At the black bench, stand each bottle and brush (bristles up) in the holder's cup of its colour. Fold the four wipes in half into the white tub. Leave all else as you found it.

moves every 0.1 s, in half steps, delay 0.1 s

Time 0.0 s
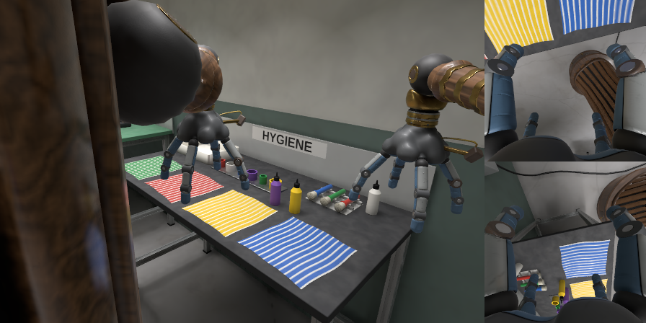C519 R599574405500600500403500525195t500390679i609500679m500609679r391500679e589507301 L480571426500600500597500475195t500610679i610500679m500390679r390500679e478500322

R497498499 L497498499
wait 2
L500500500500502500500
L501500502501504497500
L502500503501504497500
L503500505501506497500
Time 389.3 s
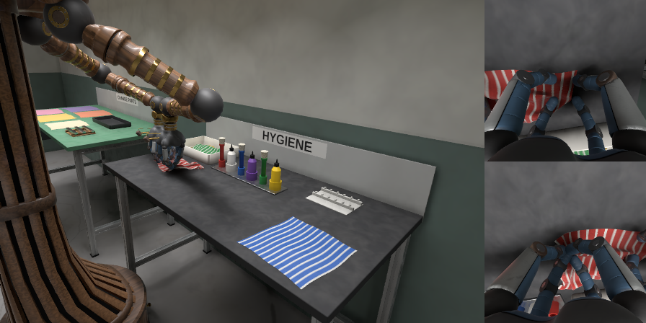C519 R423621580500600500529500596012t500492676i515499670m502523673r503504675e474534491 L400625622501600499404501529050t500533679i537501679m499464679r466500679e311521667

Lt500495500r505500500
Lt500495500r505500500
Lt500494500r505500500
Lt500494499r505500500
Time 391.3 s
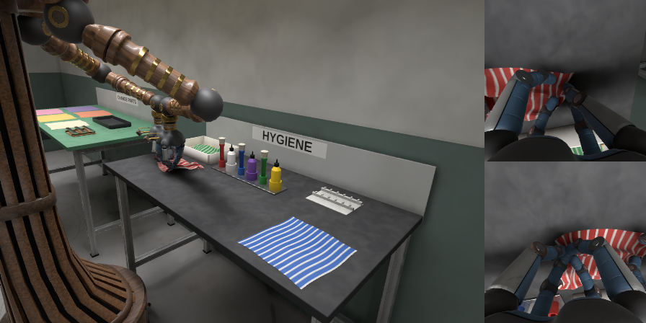C519 R423621580500600500529500596012t500492676i515499670m502523673r503504675e474534491 L400624623501600502404501529023t500506682i538500679m500463679r487499685e312521667

Lt500466478i462500479m500538478r546501460
Lt500465475i466500479m500533478r552502456
R498498501 Lt500470478i480500488m499520487r553506460
Li483501489m499520487r553507461
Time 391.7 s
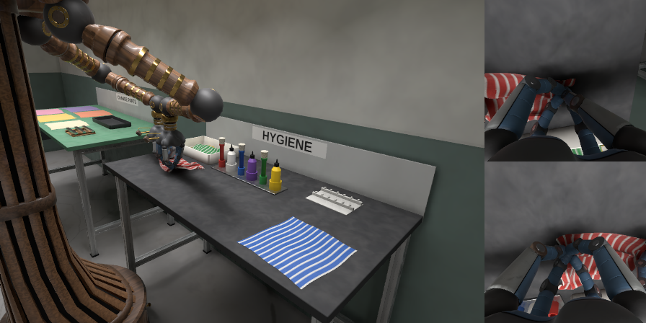C519 R423621581500600500529500596012t500492676i515499670m502523673r502504675e474534491 L400624624501600502404500528000t500498678i514499668m501485669r489494682e311521667

Lr553508460
R500500500 Lr554508459
R498500501 Lr554508458
L499514494i482501489
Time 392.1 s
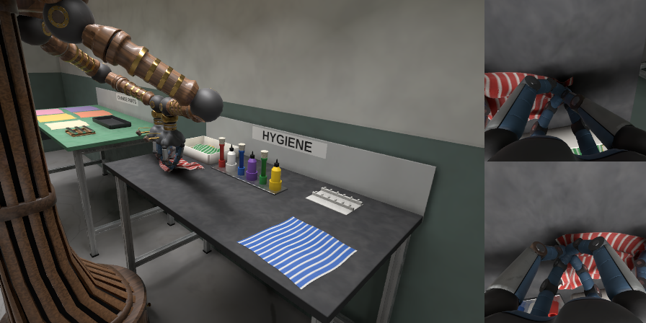C519 R423621581500600500529500596012t500492676i515499670m502523673r502504675e474534492 L400624623501600501404501528000t500497678i514499668m502486670r490492683e311521667

R498498501 Lr554508458
hold
R498500501 Li482501488
R498500501
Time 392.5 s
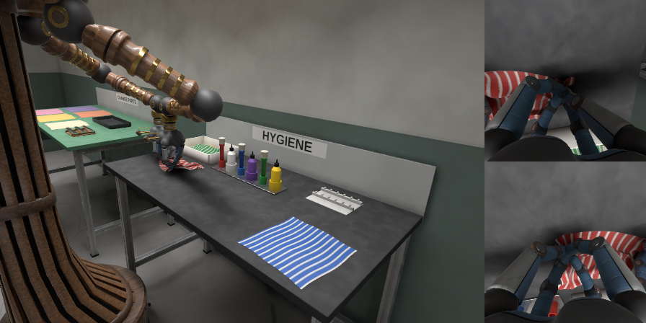C519 R422621581500600500529500596012t500492676i515499670m502523673r502504675e474534492 L400624623501600501404501528000t500498678i514499669m502486670r491492683e312521667

L499512494
R498498501
hold
R498500501
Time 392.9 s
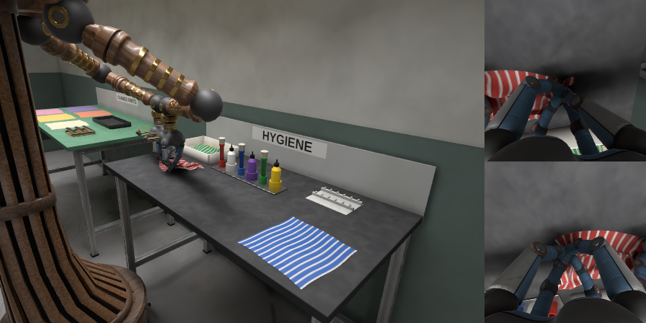C519 R422621582500600500529500596012t500492676i515499670m502523673r502504675e474534493 L400624623501600501404501528000t500498678i514499669m502486670r490492683e312521667

R498500501
hold
hold
R498500501
L501512493
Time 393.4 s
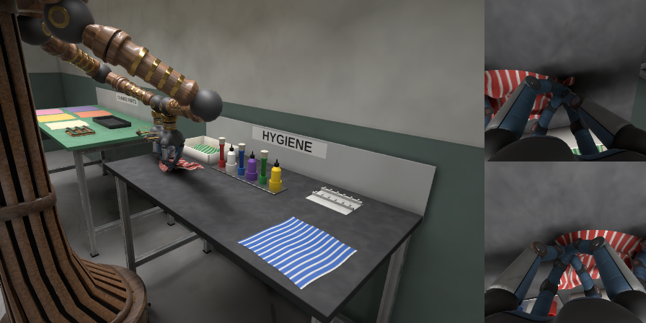C519 R422621582500600500529500596012t500492676i515499670m502523673r502504675e474534493 L400624623501600501404501528000t500498678i514499669m502486670r490492683e312521667

R498498501
Lm498520486r555508457
R498500501
hold
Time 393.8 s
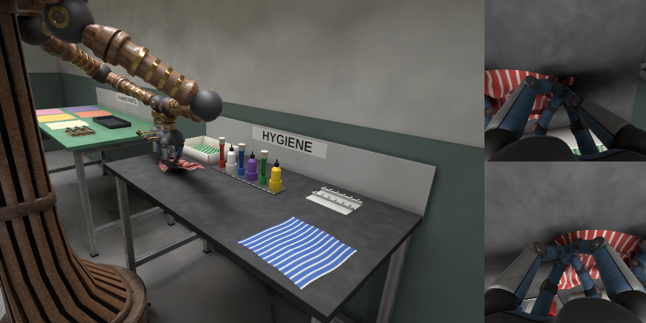C519 R422621582500600500529500596012t500492676i515499670m502523673r502504675e473535494 L400624623501600501404500528000t500498678i514499669m502486670r490492683e312521667

L500512491
R500498500
hold
R498500501
hold
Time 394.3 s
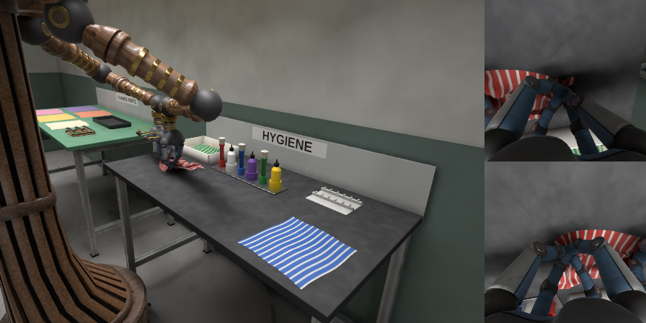C519 R421621583500600500529500596012t500492676i515499670m502523673r502504675e473535494 L400624623501600502404500528000t500498678i514499669m502486670r490493683e312521667

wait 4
R501500497
hold
hold
hold
R501498497
L500510491
L500508491
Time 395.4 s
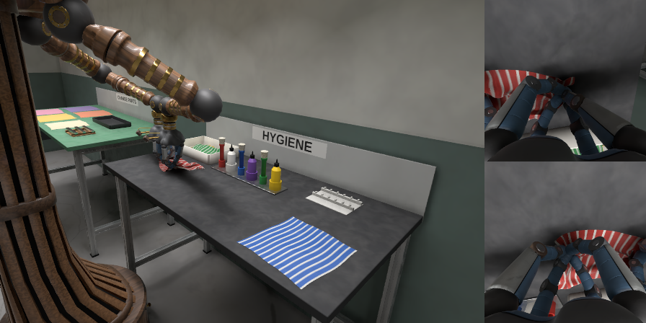C519 R421621583500600500529500596012t500492676i515499670m502523673r502504675e473535494 L400624622501600502404500528000t500498678i514499669m502486670r490493683e312521667

R501498497 L500506491e509498500
L500502491e507496501
R500496496 L501498493
L499494494
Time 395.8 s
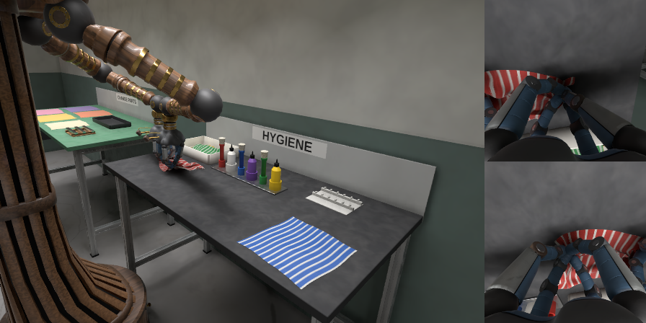C519 R422621583500600500529500596012t500492676i515499670m502523673r502504675e473535494 L400624622501600501404500528000t500498678i514499669m502486670r490492683e313520667

R500496496 L498490497
L499488498
R499496498 L499486498
R498496497 L499488498
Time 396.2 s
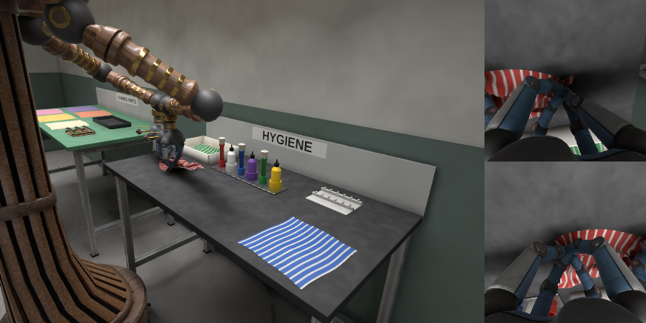C519 R422620582500600500529500596012t500492676i515499670m502523673r502504675e474534493 L401622622501600500404501529000t500498678i514499669m502486670r490492683e312520668

R500496496 L499488498
L499490498
L499494498
L497496499
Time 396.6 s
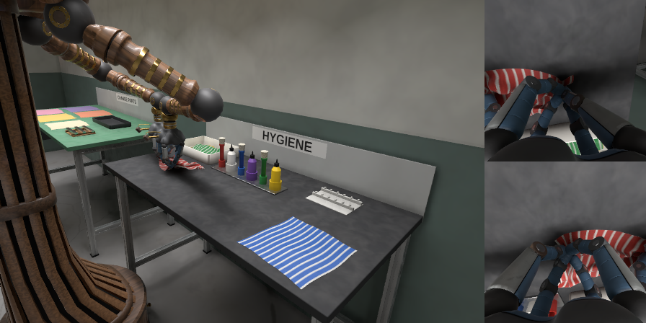C519 R422619582500600500529500596012t500492676i515499670m502523673r502504675e474534493 L401620622501600500404501529000t500498678i514499669m502486670r490492683e312518668

hold
hold
L499500498
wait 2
L501500497
hold
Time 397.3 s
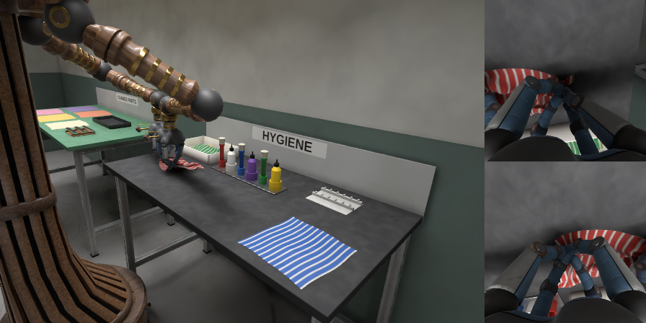C519 R422619582500600500529500596012t500492676i515499670m502523673r502504675e474534493 L400620622501600500404501529000t500498678i514499669m502486670r490492683e312518668

hold
hold
R499492498 L499492498
R500482500 L498482501
R502474499500498500500 L498474501
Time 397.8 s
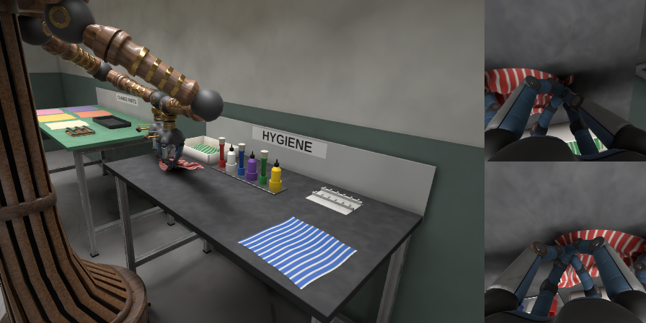C519 R422619582500600500529500596012t500492676i515499670m502523673r502504675e474534493 L401619621501600500404501529000t500498678i514499669m502486670r490492683e312518668

R502466499e511480508 L498466501500498500500
R503458501500498500500 L499458503
R502450503 L499450503500498500500
R502448503500498500500 L498448505500498500500e503470510
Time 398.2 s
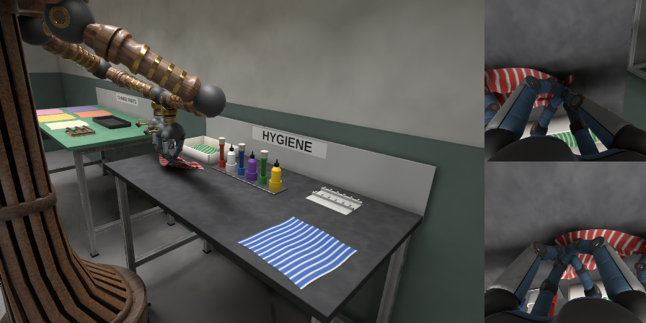C519 R423612582500600500528500596012t500492676i515499670m502523673r502504675e476530493 L401612622501600500404501528000t500498678i514499669m502486670r490492683e311515670

R504448507500496500500 L498448508501496502500
R503450510500494500500 L496450505499494503500
R507450512500492500500 L494448506500492500500
R505450513500492500500e512468521 L493450508500492500500
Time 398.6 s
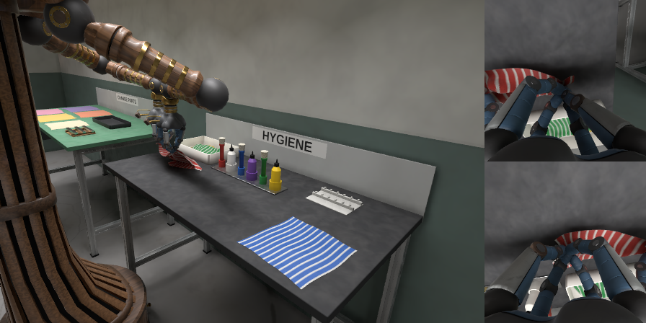C519 R424600584500600500525500597012t500492676i515499670m502523673r503504675e478525495 L400601624500600500403500525000t500498678i514499669m502486670r490492683e310509672

R503450514500492500500 L493450508500492500500
R507448517500490500500 L492450511500492500500
R507450517500490500500 L492450511500490500500e491472509
R507450517500492500500 L493450513500490500500
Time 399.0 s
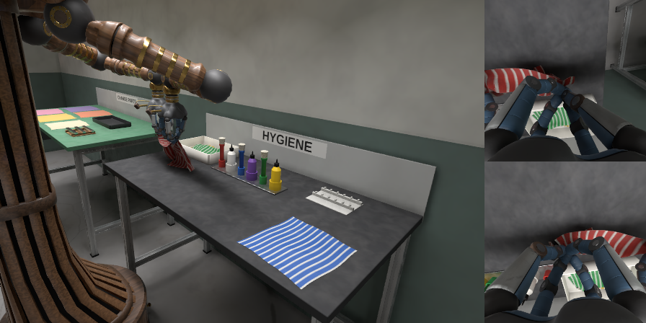C519 R425589588500600500518500598012t500492676i515499670m502523673r503504675e481519499 L399590626501600500402501519000t500498678i514499669m502486670r490492683e307504674

R508452518500492500500 L494450515500492500500
R511452524500492500500 L497452515498492501500
R512454525500490500500e506464527 L498454517499490503500
R513456527499490498500 L502456520501490502500
